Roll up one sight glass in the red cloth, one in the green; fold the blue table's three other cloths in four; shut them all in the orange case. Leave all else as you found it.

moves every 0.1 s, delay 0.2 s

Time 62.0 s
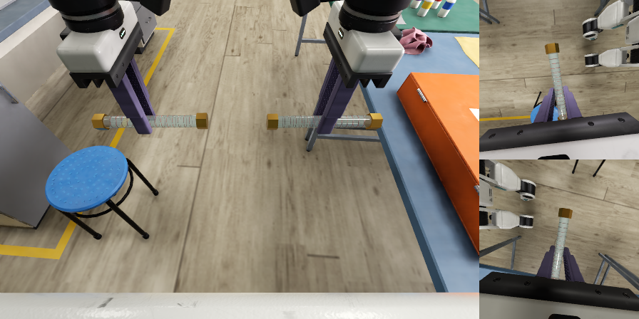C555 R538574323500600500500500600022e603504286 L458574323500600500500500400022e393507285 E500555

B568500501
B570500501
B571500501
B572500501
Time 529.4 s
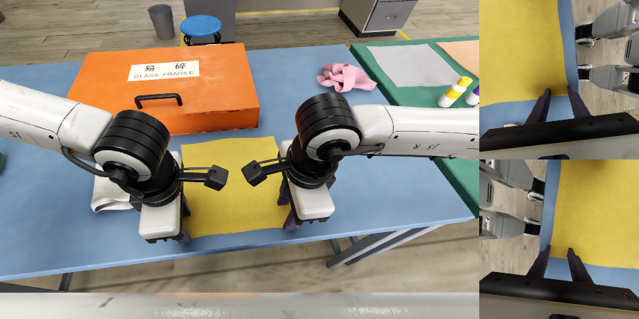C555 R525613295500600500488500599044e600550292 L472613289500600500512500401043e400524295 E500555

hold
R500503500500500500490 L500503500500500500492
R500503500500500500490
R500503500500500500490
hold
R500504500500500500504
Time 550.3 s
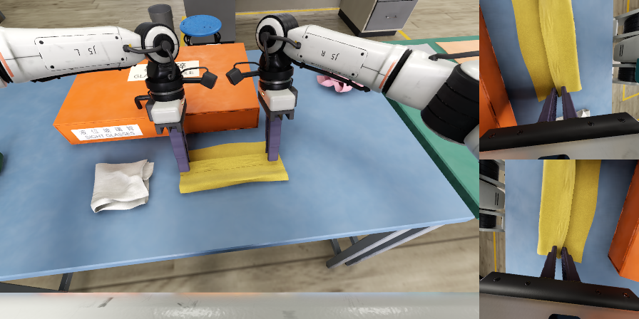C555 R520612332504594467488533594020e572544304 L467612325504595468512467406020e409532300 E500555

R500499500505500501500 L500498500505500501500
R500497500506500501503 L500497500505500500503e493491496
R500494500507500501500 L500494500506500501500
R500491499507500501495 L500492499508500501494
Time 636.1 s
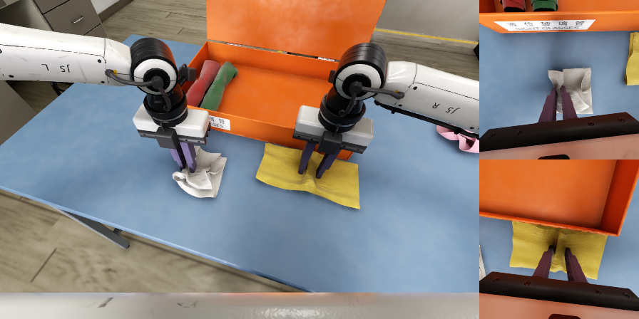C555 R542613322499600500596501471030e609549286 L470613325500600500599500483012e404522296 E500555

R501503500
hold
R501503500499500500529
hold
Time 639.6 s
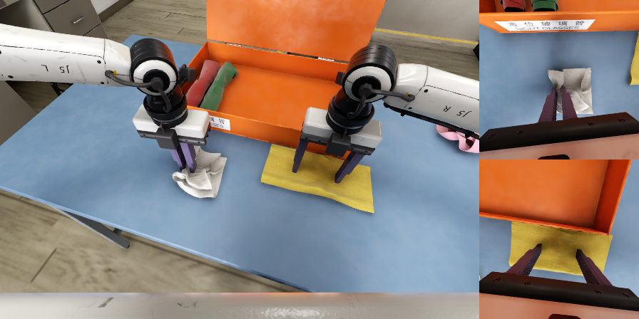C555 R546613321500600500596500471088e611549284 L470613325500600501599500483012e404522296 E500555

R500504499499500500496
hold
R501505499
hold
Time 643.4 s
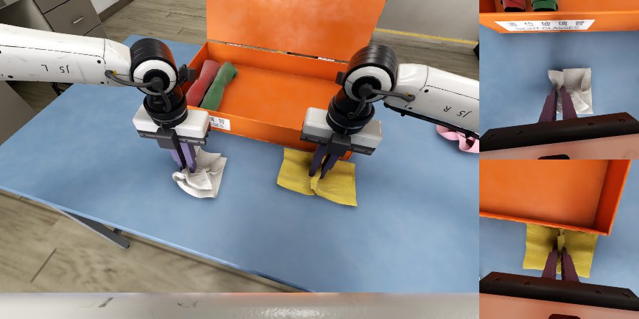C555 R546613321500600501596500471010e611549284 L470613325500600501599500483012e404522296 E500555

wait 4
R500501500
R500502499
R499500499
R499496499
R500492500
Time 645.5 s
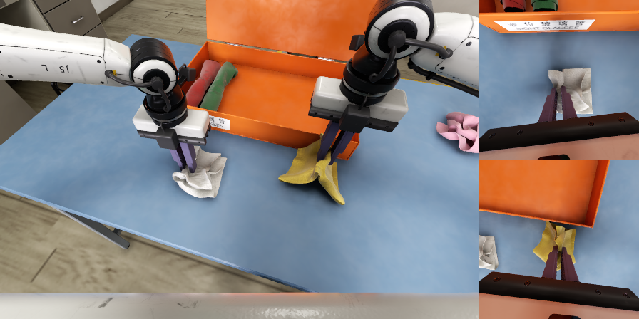C555 R546595319500600500596500471009e611541286 L470613325500600500599500483012e404522296 E500555

R501474504502494499500e500478502
R501474505502493499500e499477501
R502473506502492499500e499477500
R501475505502492499500e499476499 L500505500
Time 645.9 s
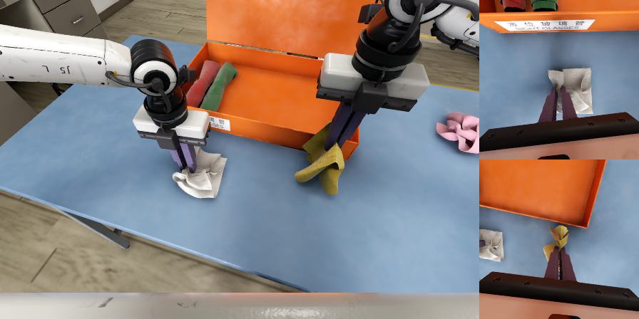C555 R546584320501600502597500477003e611533287 L470613325500600501599500483012e404522296 E500555

R501480504502493499500e500481498
R501486504502495500500e500487498
R501492502501497500500
R501496501
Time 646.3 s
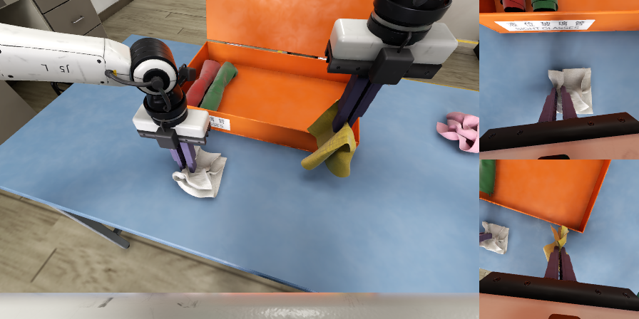C555 R546573322502600506599499489003e611523287 L470613325500600500599500483012e404522296 E500555

R500499501
hold
hold
hold
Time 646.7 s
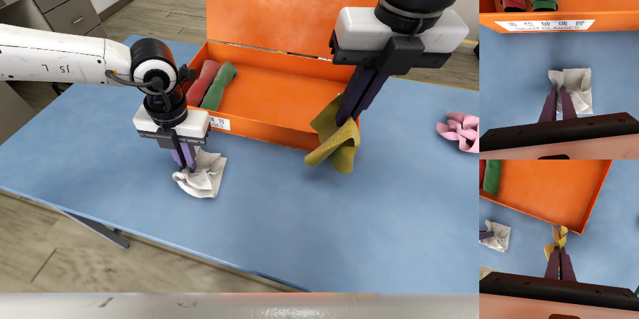C555 R547571322502600507600499491003e611522286 L469613325500600500599500483012e404522296 E500555

hold
hold
hold
hold
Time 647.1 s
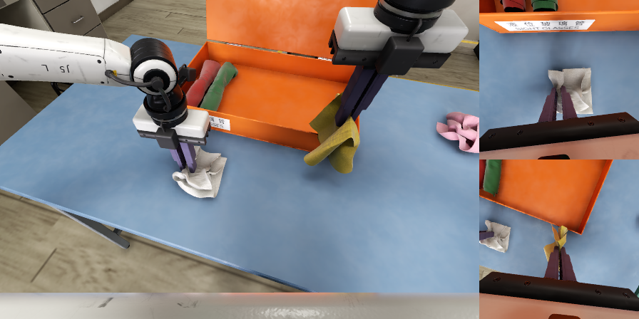C555 R547571323502600507600499491003e611522286 L469613325500600500599500483012e404522296 E500555

hold
hold
hold
hold
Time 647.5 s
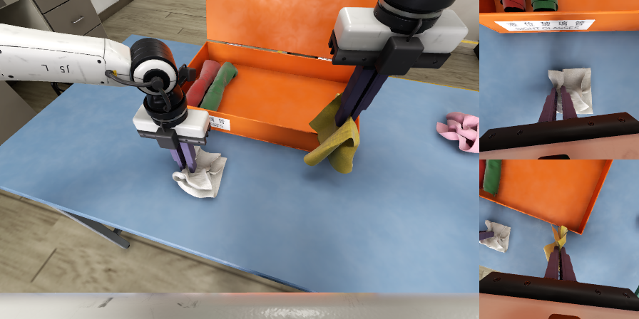C555 R547571322502600507600499491003e611522286 L469613325500600500599500483012e404522296 E500555

hold
hold
hold
hold
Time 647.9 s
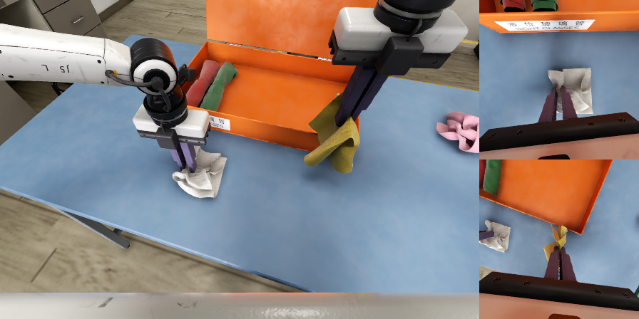C555 R547571322502600507600499491003e611522286 L469613325500600500599500483012e404522296 E500555

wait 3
R499498503
R497496505499501501500
R495492508498503502500
R493489512498504503500e491489505
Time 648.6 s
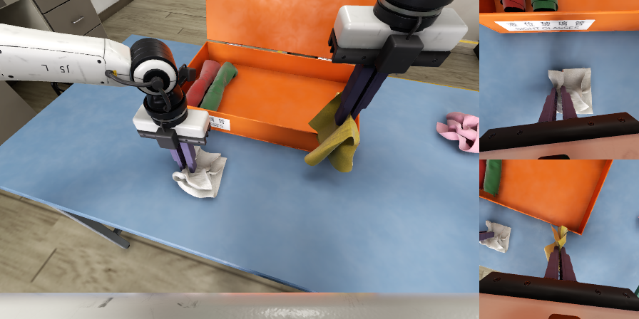C555 R546570323501600506600499491003e610521287 L469613325500600500599500483012e404522296 E500555

R491487516498505503500e490486505
R490486520498506504500e487488507
R489489523498505504500
R488493525499504504500
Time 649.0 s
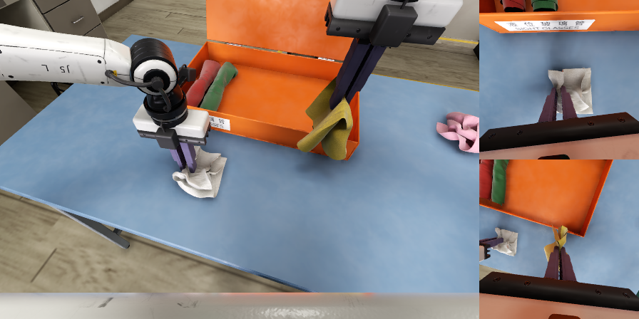C555 R543565329498600503599503484003e607518289 L469613325500600500599500483012e404522296 E500555

R488497528500504503500
R488500530501504503500
R487501530501504503500
R487501530501504503500
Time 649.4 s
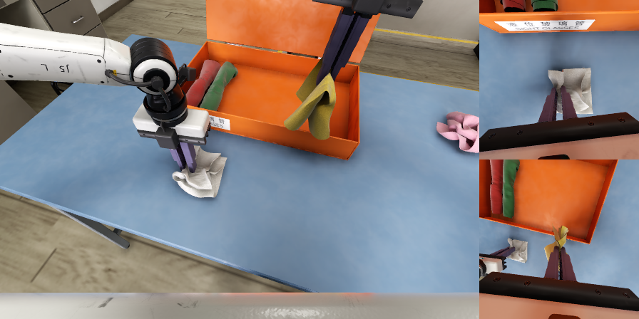C555 R538562340492600502597508478003e600516293 L469613325500600500599500483012e404522296 E500555

R488502529501503503500
R489504527502503503500
R490508524502502503500
R491511521502501503500
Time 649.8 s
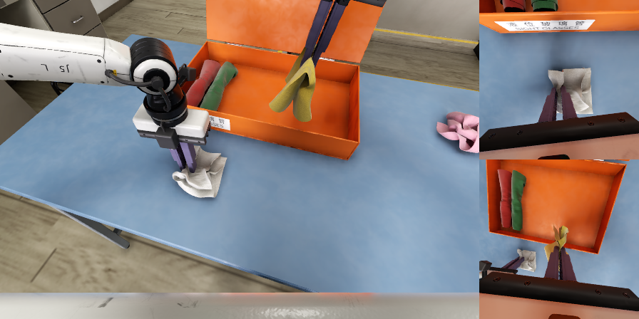C555 R533563352488599503595512473003e591516298 L470613325500600500599500483012e404522296 E500555

R492514518501501503500
R493515516501500503500
R494516514502500503500
R495516511502500503500
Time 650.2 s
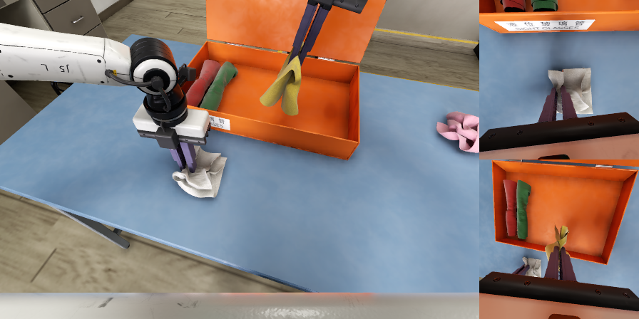C555 R529568361484599504594517471003e585519300 L469613325500600500599500483012e404522296 E500555

R497516507501500503500
R499516504501500503500
R502516502501500503500
R503515500501500503500
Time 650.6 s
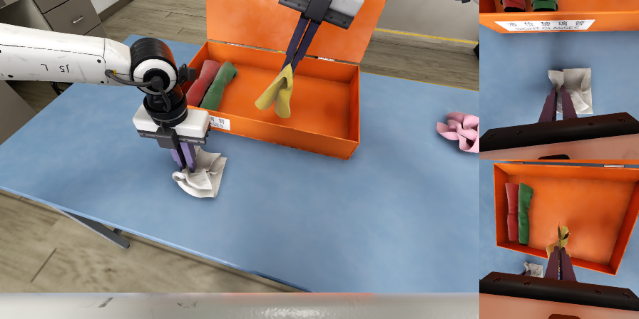C555 R527575365479598506593522472003e584523301 L470613325500600500599500483012e404522296 E500555

R503515500501500504500
R503514499501500504500
R502509500
R501503500
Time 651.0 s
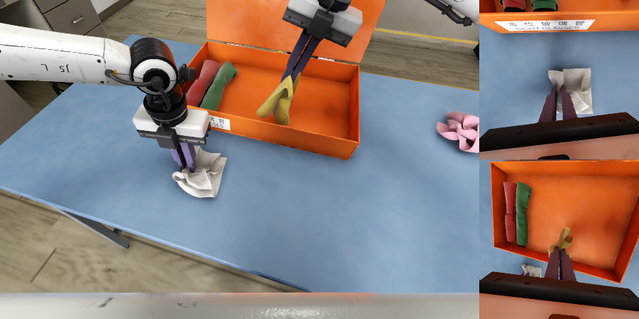C555 R528581365474596508592527472003e589527300 L470613325500600500599500483012e404522296 E500555

hold
hold
hold
hold
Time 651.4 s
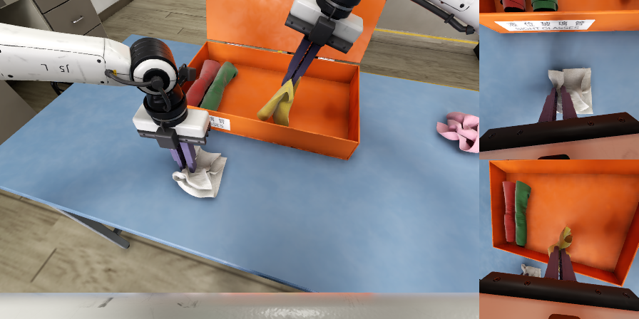C555 R529583365473596508592528472003e591529300 L470613325500600500599500483012e404522296 E500555

R503506500500500502500
R507511499501501503500
R509514498501501504500
R509514498501500505500
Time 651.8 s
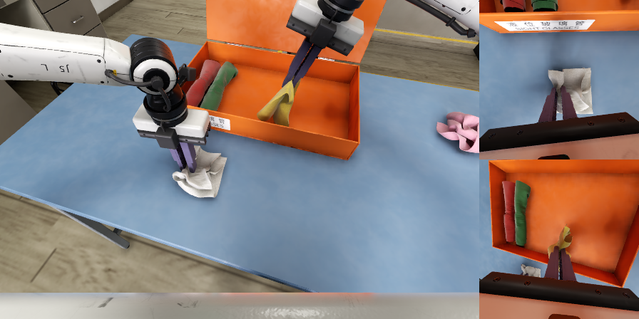C555 R530584364472596508591529472003e592530299 L470613325500600500599500483012e404522296 E500555

R509515498501500504500
R510514498501500504500
R509513497501500504500
R510512497501500504500
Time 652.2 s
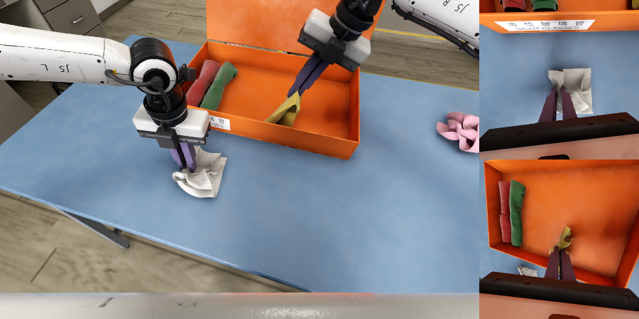C555 R533590363466594510589535472003e599534296 L469613325500600500599500483012e404522296 E500555

R510511498501500504500
R510511498501500504500
R509511497501500504500
R510511497501500504500
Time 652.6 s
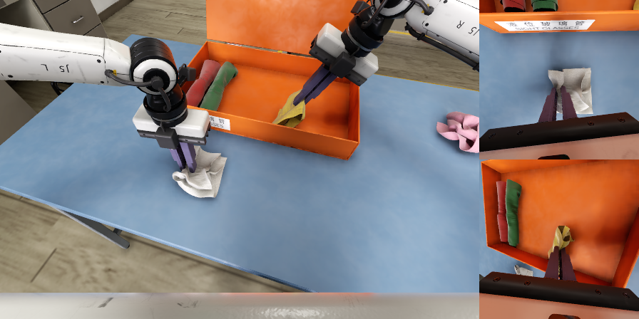C555 R538596362460591512587542473003e606539291 L469613325500600500599500483012e404522296 E500555

R510511497501500504500
R509511498501500504500
R510510498501500504500
R510509498501500504500
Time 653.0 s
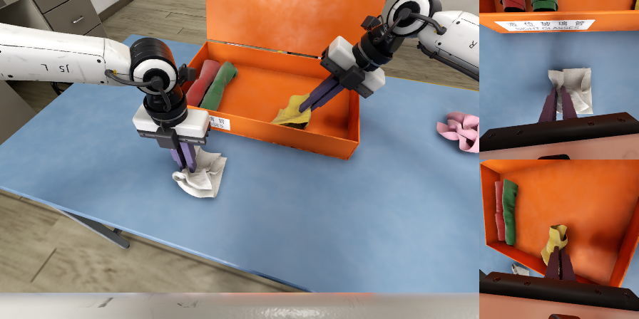C555 R542600361455588514584547474003e610542287 L469613325500600500599500483012e404522296 E500555

R508508497501500503500
R508507498501500502500
R508507498501500502500
R508507498501500503500
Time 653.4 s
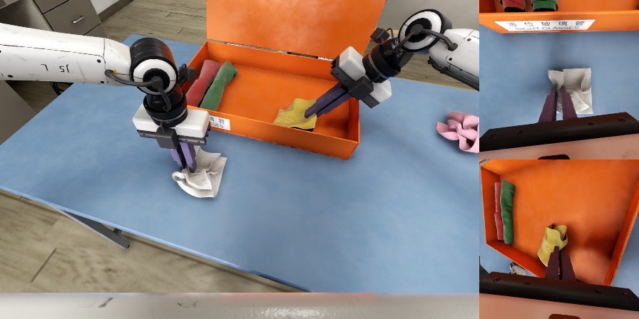C555 R546603359451586515582552475003e614545283 L469613325500600500599500483012e404522296 E500555

R507507498500500503500
R507508498500500502500
R507507499501500502500
R506505498501500502500
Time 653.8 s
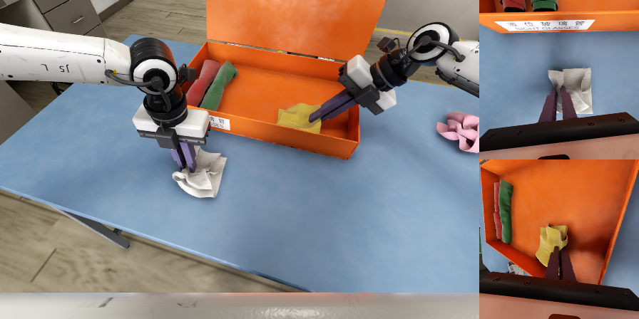C555 R550607358447583516580555475003e617547279 L470613325500600500599500483012e404522296 E500555

R504504499
R503503500500500501500
hold
hold
